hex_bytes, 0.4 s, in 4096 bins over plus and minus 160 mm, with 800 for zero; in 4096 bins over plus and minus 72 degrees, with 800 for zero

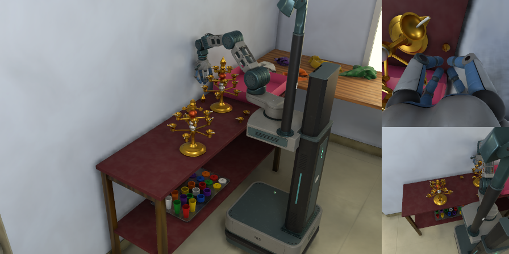R 81 1114 2489, 4 100 5, -31 -4 95, 20, tips 0 -20 158, 19 0 157, 0 20 158, -19 0 157. Base. Camera 1273, 0 51 86, 100 0 0

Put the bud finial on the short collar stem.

83A7D49BF8037FF78CDF6800800800800800800800800800800800800800800800
